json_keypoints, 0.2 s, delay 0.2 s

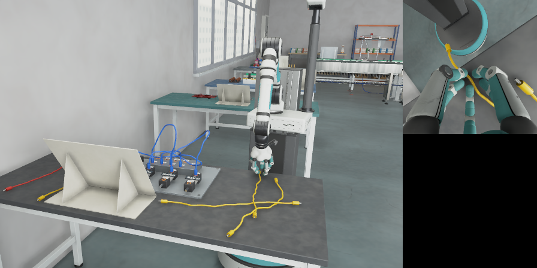R 420 62 846, -32 -5 -95, 94 13 -32, 31, tips 0 -21 147, 19 -6 147, 18 22 149, -12 16 147, -19 -6 147. Base. Camera 1969 466 1499, -87 -41 -29, -43 90 1
{"arm": {"points": [458.1, 68.0, 959.9, 395.9, 59.1, 854.6, 443.2, 65.7, 838.2], "thumb": [0.0, -21.3, 146.8], "index": [19.3, -6.2, 146.5], "middle": [17.6, 22.0, 149.1], "ring": [-12.1, 16.4, 146.7], "little": [-19.2, -6.1, 146.5]}, "base": [0.0, 0.0, 0.000]}

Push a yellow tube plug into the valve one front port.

{"arm": {"points": [418.2, 69.2, 981.5, 358.4, 49.8, 874.8, 417.4, 57.1, 858.2], "thumb": [0.0, -27.9, 146.8], "index": [26.2, -8.7, 146.6], "middle": [17.9, 24.2, 146.9], "ring": [-16.1, 22.4, 146.8], "little": [-26.5, -8.7, 146.6]}}
